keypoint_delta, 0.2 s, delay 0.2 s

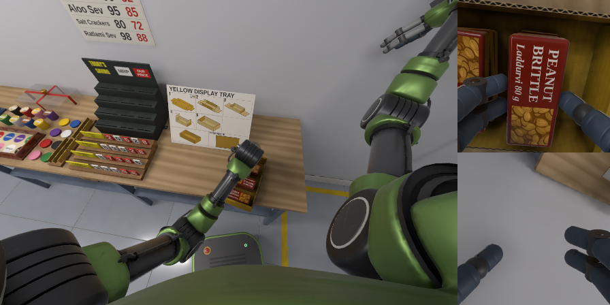R 566 298 614, -29 89 34, -90 -14 -40, 55, tips 0 -37 145, 12 36 146, -12 35 147. L 90 697 355, -1 100 1, 35 0 94, 44, tips 0 31 145, 12 -30 147, -12 -30 147. Base. Camera 769, 0 85 53, 100 0 0

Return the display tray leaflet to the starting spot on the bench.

R500500500504501502496499498t500500500i500500500m500500500 L451457458503500537498501464t500521500i500479500m500479500 B500500500
